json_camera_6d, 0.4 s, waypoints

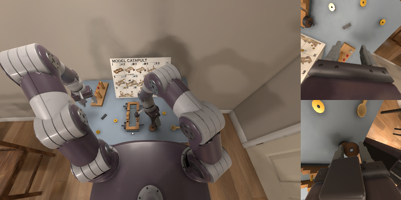R 36 145 778, 29 77 57, 56 35 -75, 49. L -374 16 745, 1 54 84, -93 30 -19, 60. Base. Head 0 57. Camera 808, 0 -54 -84
{"right": {"position": [0.036, 0.145, 0.778], "rotation": [0.774, -0.540, 0.331, 0.564, 0.348, -0.749], "gripper": 0.049}, "left": {"position": [-0.374, 0.016, 0.745], "rotation": [0.357, 0.785, -0.507, -0.934, 0.303, -0.188], "gripper": 0.060}, "base": [0.000, 0.000, 0.000], "head": [0.000, 1.001]}

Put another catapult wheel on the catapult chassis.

{"right": {"position": [0.004, 0.103, 0.818], "rotation": [0.906, -0.044, 0.422, 0.371, 0.565, -0.737], "gripper": 0.039}, "left": {"position": [-0.373, 0.016, 0.746], "rotation": [0.357, 0.785, -0.507, -0.934, 0.303, -0.188], "gripper": 0.060}, "base": [0.000, 0.000, 0.000], "head": [0.001, 1.001]}
